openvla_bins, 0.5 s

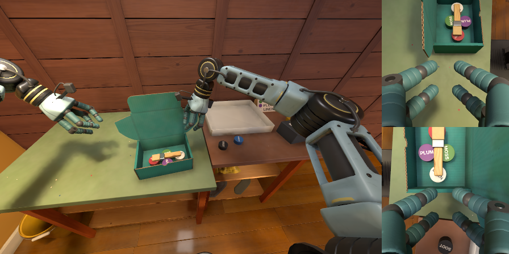R -3 -9 519, -30 77 56, -23 -63 74, 17, tips 19 -17 130, 19 16 130, -19 17 130, -19 -17 130. L -346 -7 453, 56 54 62, 22 62 -75, 20, tips 19 18 130, 19 -18 131, -19 -17 130, -19 17 130. Base. Head -13 40. Camera 510, 0 -76 -65

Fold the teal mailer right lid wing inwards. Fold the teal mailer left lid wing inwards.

174 85 138 117 98 164 51 128 126 129 128 130 129 128 130 129 128 126 129 142 116 147 129 128 129 51 128 128 128 128 128 128 128 128 128 128 128 128 128 128 128 128 128
